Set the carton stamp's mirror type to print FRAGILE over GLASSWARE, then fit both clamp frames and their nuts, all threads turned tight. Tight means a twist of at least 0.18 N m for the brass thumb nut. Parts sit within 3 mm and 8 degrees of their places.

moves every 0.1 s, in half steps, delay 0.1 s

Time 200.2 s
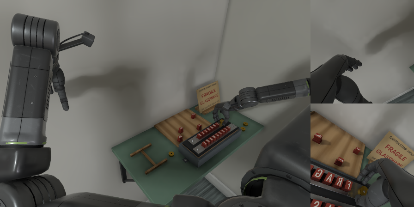C533 R584654442500600500454500589027t513525625i524566626m506567625r490540566l479539559e665575399 L431570368500600500560500420096t515512623i521394624m504394625r487393622l472396602e447574290

R574498521t501502500
R550500546t499500500m499493499
R507502551m500493499
R451498516m500498500e465520528
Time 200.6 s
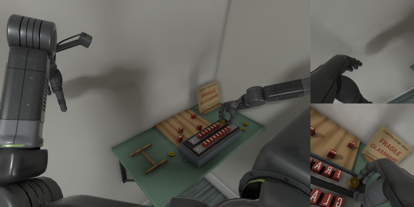C533 R593654447500600500454500589025t515527625i524568626m506567625r490540566l479539559e670571395 L430570368500600500560500420096t515512623i521394624m504394625r487393622l472396602e446574290

R429498476
R454496447m500501500
R492496439t513504500
R546496478t509506499
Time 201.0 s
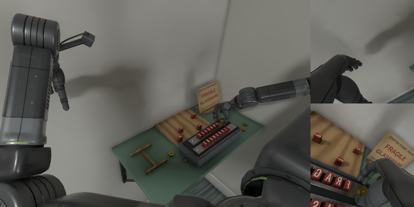C533 R584654443500600500454500589027t512525625i524566626m506566625r490540566l479539559e665575399 L431570369500600500560500420096t515512623i521394624m504394625r487393622l472396602e447574290

R574498518500498500500t502502500
R554500536500486497500t499500500
R512502528499472499500m499493498
R479500507500464500500i499494499m500499500
